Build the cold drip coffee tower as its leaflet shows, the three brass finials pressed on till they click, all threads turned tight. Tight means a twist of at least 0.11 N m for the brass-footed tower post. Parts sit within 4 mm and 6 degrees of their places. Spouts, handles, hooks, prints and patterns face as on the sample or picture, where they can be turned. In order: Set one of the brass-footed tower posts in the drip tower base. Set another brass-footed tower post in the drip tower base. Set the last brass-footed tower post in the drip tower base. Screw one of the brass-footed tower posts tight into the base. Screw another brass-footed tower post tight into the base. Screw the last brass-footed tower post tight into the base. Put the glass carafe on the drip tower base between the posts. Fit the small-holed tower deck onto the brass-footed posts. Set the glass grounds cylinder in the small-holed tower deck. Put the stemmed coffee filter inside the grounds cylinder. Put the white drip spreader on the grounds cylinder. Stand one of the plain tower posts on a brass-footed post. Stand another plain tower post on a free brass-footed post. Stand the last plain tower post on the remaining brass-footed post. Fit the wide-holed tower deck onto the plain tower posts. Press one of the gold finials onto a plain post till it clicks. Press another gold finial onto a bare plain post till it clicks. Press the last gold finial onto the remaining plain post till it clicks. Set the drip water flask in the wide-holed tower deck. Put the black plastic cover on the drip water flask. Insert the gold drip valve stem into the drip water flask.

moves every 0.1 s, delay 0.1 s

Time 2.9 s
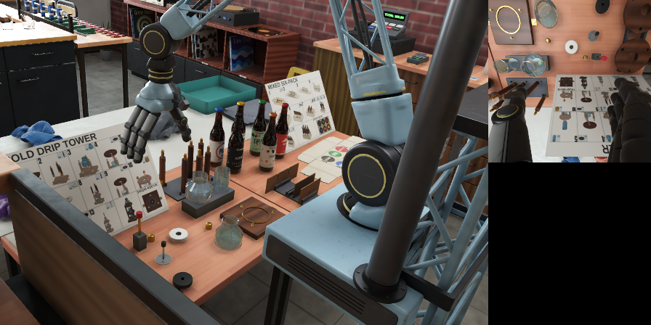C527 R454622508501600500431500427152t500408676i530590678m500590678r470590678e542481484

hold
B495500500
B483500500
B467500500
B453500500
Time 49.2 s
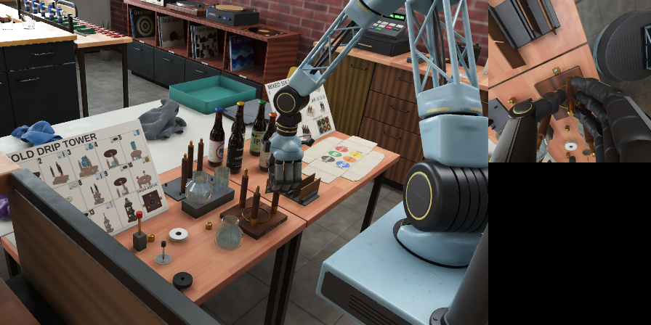C527 R541658527500600499520499402015t500482675i530509674m500520678r470508674e592491491

R500499499500557500500t500516493r500499500
R500499499500558500500t500515494m500486495
R499499499501559500500t500513495i500501501m500486496r500501501
R499499499501558500500t500512496i500502501m500487496r500502501
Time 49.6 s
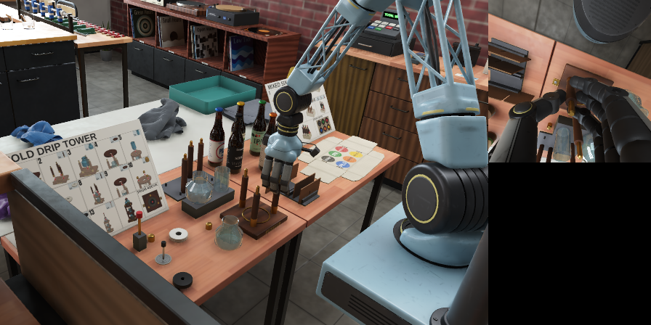C527 R541657527500600499443499418015t500483675i530509675m500521678r470507675e584489485

R498499499500558500500t500510496i500502501m500489497
R498499500500559500500t500509497i500503501m500490497r500503501
R498500500500559500500t500507497i500503501m500491497r500503501
R498500500500559500500t500506498i500503501m500492498r500503501e472499485
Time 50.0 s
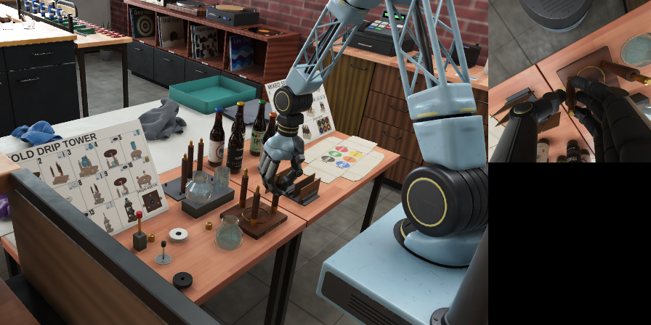C527 R541657526500600500400500497016t500481675i530512676m500520678r470510676e575488479

R498500501500558500500m500491498
R498500501500558499500
R499500502501559499500
R499500502501559500500
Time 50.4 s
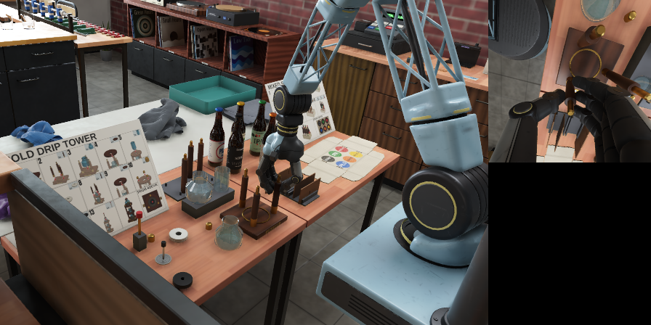C527 R541657526501600500430501572016t500481676i530513676m500519679r470511676e564488473

R499500501501559500500
R500500502500559500500
R500500502500558500500t500507497i500501500m500493497r500501500
R500500501500558500500t500506498
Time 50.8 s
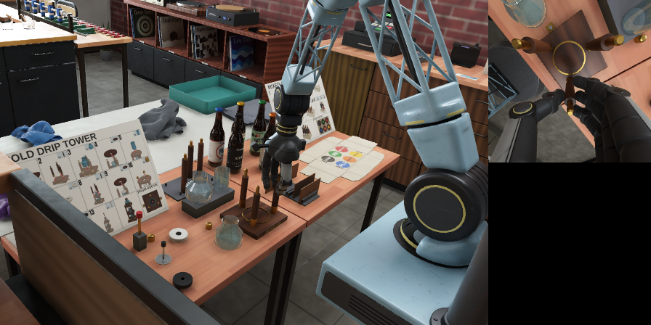C527 R541657526501600500495500600016t500480676i530513676m500519679r470511676e555489468

R500500501500558500500t500507497
R500500501500557500500t500509497m500492497
R501500501501556500500t500511496i500498500m500491497r500498500
R501500501501555500500t500512496
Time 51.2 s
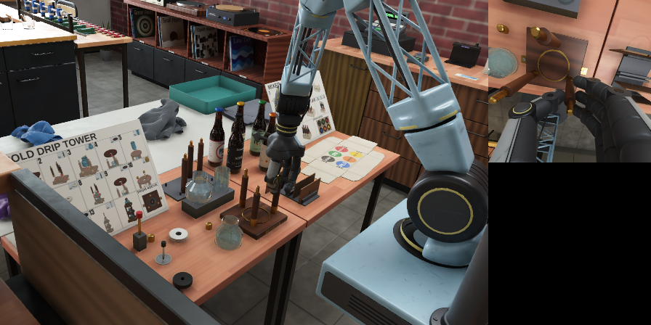C527 R541657526500600499569500572016t500480676i530514676m500519678r470512676e546492462

R501500501500554500500m500490497
R501500500500554500500t500511496m500491497e472513485
R501500500500553500500t500508497i500501500m500492498r500501500
R501500500500552500500t500507497i500502500r500502500
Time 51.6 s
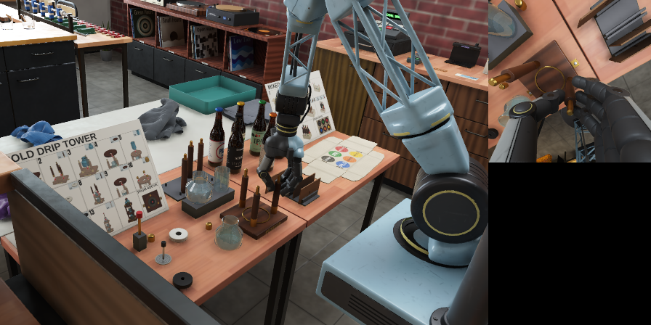C527 R541657526500600500600500503016t500481676i530512676m500520679r470510676e535496456

R501501500500552500500t500505498i500503501m500493498r500503501
R501501500500552500500
R500501499500551500500t500507497i500501500m500492497r500501500
R500501500499549500500i500499499
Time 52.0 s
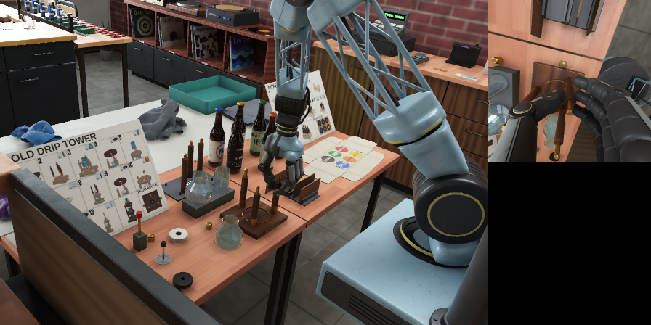C527 R541657526500600500576500435016t500480676i530515677m500519679r470513677e526502451

R500500500499548500500t500508497r500499499e474519487
R500500499500538500500t500510497i500498500m500490497r500498500
R500500499500519500500t500512496i500497500m500489497r500497500
R500500499500505500500m500488496r500497499
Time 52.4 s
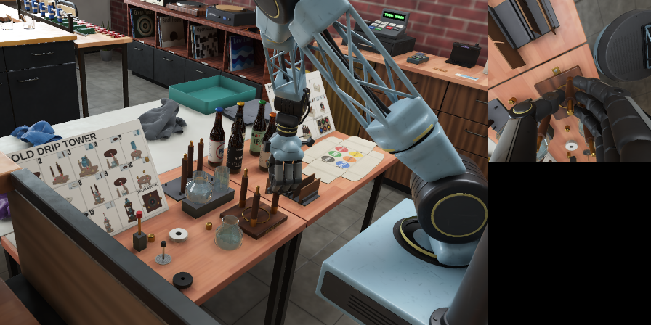C527 R541657526500600500534500406015t500481676i530513676m500519679r470511676e519508447

Rt500511496m500489497
Rt500508497i500501500m500491497r500501500
Rt500504499i500501500m500496499r500501501
R500499499t500501500m500499500
Rt500499500m500501500
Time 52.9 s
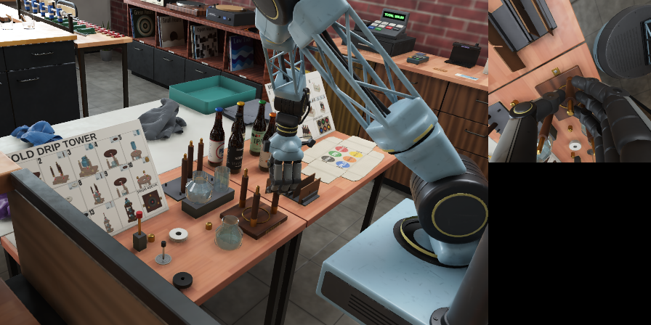C527 R541657527500600500533500406016t500481676i530512676m500520679r470510676e518508446

Ri500501500r500501500
R500500500500489500500t500500499i500502500m500501499
R500500500500471500500t500500499i500502500m500501500r500502500
R500500500500457500500t500496499i500506500m500505500r500506500
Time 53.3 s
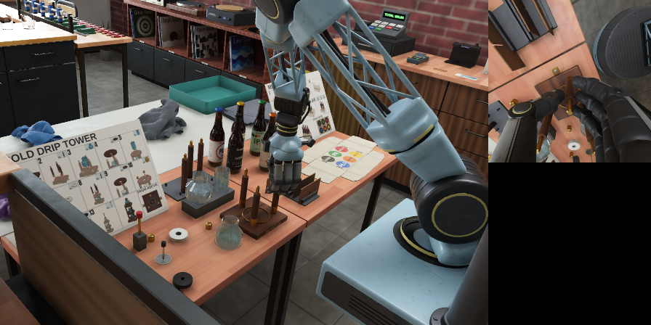C527 R541657526500600499549499413019t500479676i530514676m500522679r470511676e521506448

R500500500500451500500t500494500i500508501r500510501
R500500500500450500500i500508501m500502499r500510501
R500499500500449500500t500498500i500505501m500499499r500507501
R501499500500448500500i500503501r500504501
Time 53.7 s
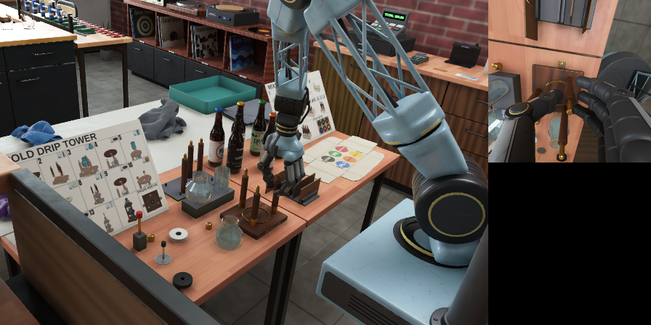C527 R541657526500600499594499467027t500474676i530522677m500524678r470522677e531499453

R500499500500448500500i500502501
R500500500500448500500
R500500500500447500500e522490512
R500500500500446500500
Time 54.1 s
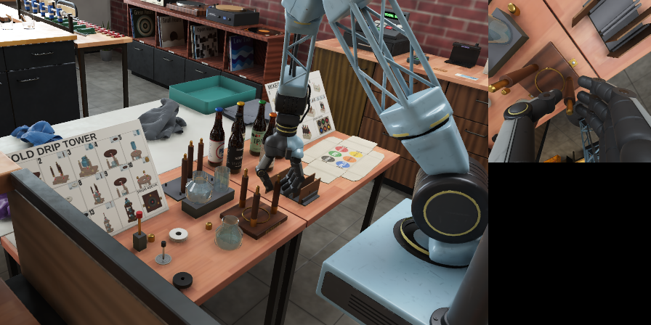C527 R541657526501600500595499531027t500474676i530523678m500524678r470523678e540494459

R500500500500446500500
R500499500500446500500
R501499500500445500500
R500500500500444500500
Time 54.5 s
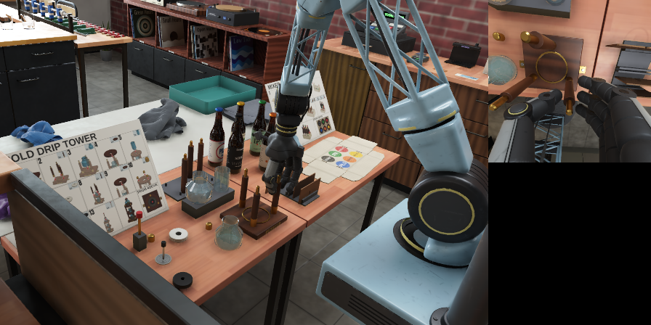C527 R541657526501600500536500593027t500474676i530523678m500524678r470523678e550491465

R500500500500443500500
R500500500499442500500
R501499500499442500500
R501500500500443500500
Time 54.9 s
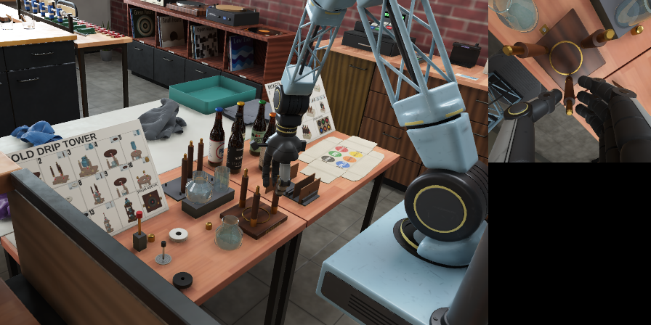C527 R541657526501600500465500594027t500474676i530523678m500524678r470523678e560488471

R500500500500443500500
R500500500500443500500
R500499501500442500500
R501500500500442500500e521499511
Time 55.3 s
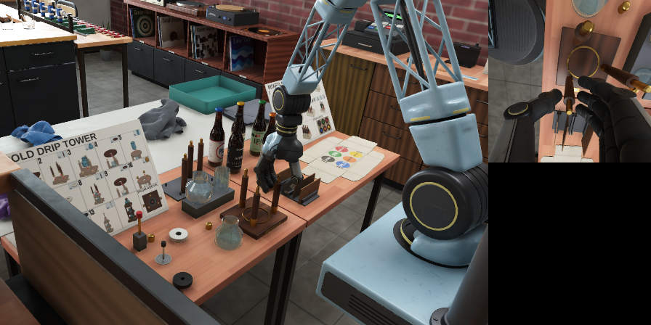C527 R541657526500600500404500528027t500474676i530523678m500524678r470523678e569488476

R500500500500443500500
R500500500499443500500
R500500500499443500500
R501500500500442500500
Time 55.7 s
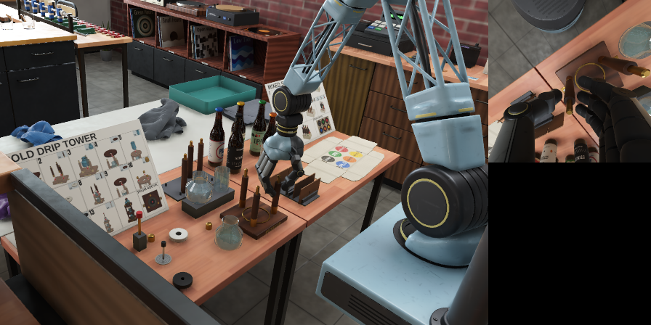C527 R541657526500600500410500457027t500474676i530523678m500524678r470523678e578488482

R500500500500442500500
R500500500500443500500
R500500500500443500500
R500500499500444500500
